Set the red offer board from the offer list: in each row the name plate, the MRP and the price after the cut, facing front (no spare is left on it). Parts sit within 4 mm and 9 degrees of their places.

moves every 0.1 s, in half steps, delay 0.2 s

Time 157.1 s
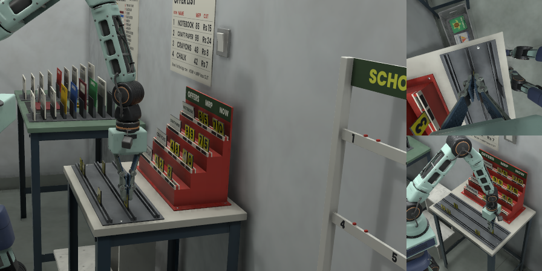C514 R453638609501600499408501462003e417489621

R512460507
R526448515
R550444526e481486540
R570448535e492500546
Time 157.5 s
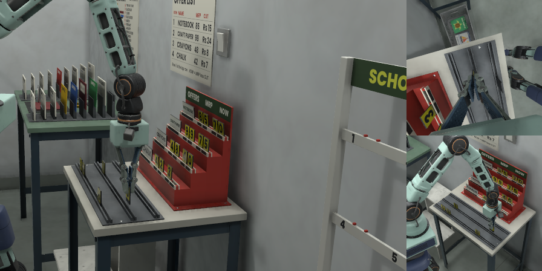C514 R456630611501600500408501462003e413484623

R582456545e503512539
R587466545
R583480541
R571492536
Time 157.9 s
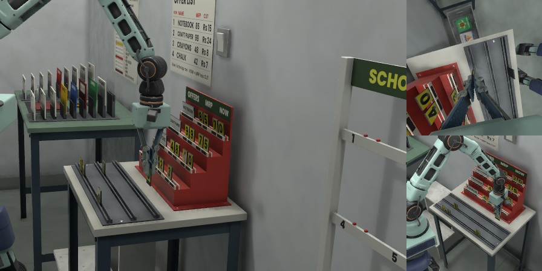C514 R472620620500600499408500462003e413486632

R552502525
R535506516
R517506507
R508504502
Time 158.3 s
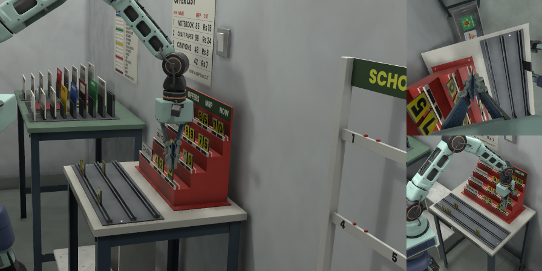C514 R484619627500600499408500462003e417493635

hold
R500500500500502500500
hold
R500500500
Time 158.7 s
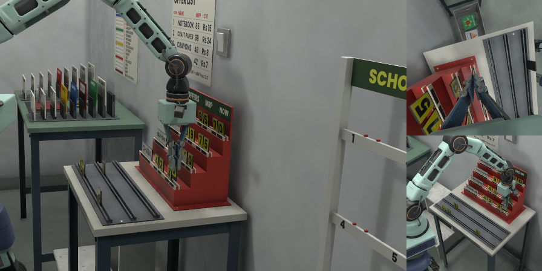C514 R485620627501600499407500462003e418493635

R500502500
R500508500
R500514500
R501518498
R501518498
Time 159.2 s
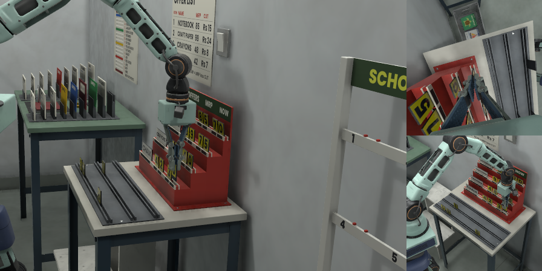C514 R485621627501600499407500463003e418494635

R500516500
R499512502498500499510
R499508502498500499506
hold
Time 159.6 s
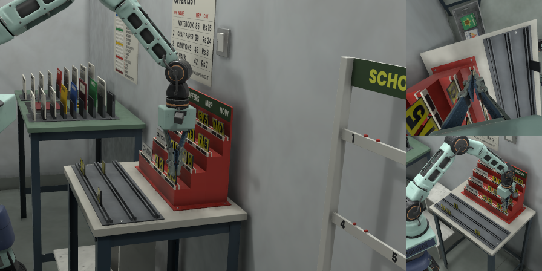C514 R485625627501600499407500463003e420496635

hold
R501496498
R500486500
R500472500
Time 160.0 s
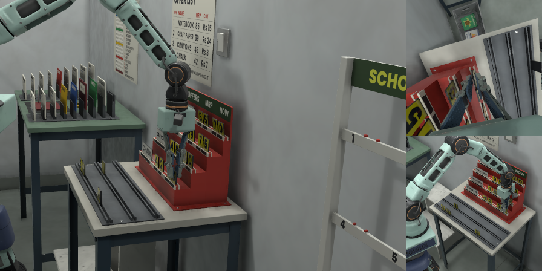C514 R485625627501600499407500463012e420496635

R495456501
R486444501e473464503
R465436501e458448506
R443432502502498501540e443436502
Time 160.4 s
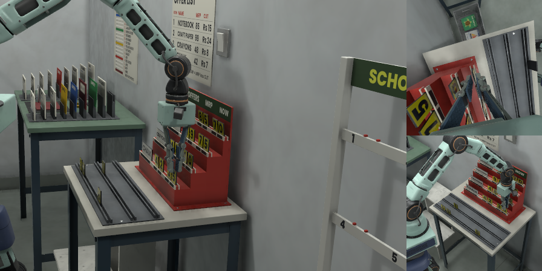C514 R484618627501600499407501463012e415490635

R425432503501498503540e432432498
R417436503499500502540e424434496
R412442505499500502540e419436493
R408446503501500503540e416442489
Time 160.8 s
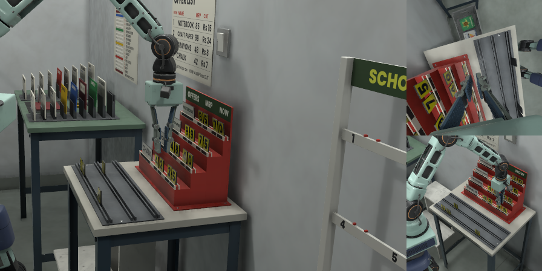C514 R471603627501600499408501462024e401476634

R413458503501500503540
R422472503499500502540
R442492504499500502540
R465506501499500502540
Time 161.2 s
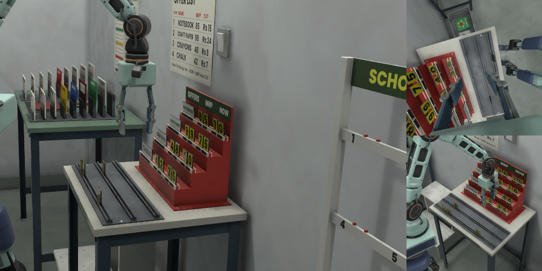C514 R452593627501600500407501462080e383464631

R486510501500500504537
R497506501
hold
hold
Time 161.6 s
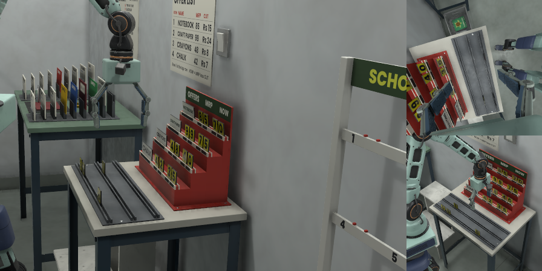C514 R445594628500600499408500462136e381464630

hold
hold
hold
hold
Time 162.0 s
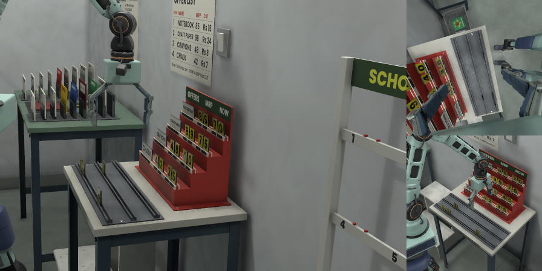C514 R445594627500600499408500462138e382464630

hold
hold
hold
hold
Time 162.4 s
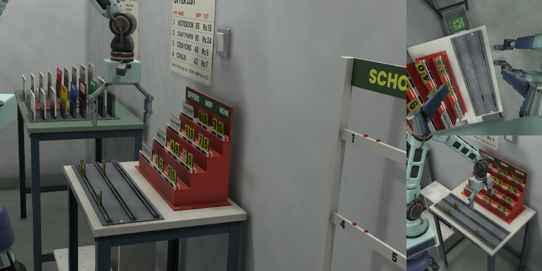C514 R446594627500600499408500462138e382464630

done
